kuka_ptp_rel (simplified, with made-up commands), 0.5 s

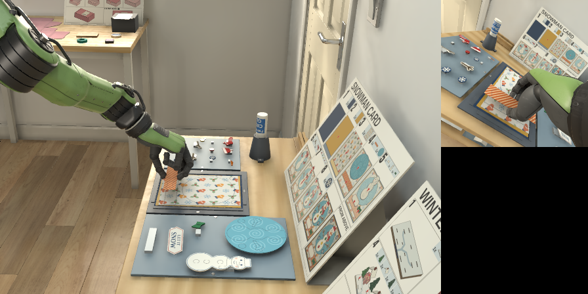R joints -26 47 84 -53 97, 279 -567 43, 4 -6 -100, 29 -95 7, 24, tips 15 26 124, 23 65 125, 6 65 125, -10 43 55. Torso joints 854. Base. Camera -707 -958 645, 86 24 -45, 28 -96 2

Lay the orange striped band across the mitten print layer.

GRIP(9.1)
SET_base({forward -0.2, left 0.0, turn_left -0.15})
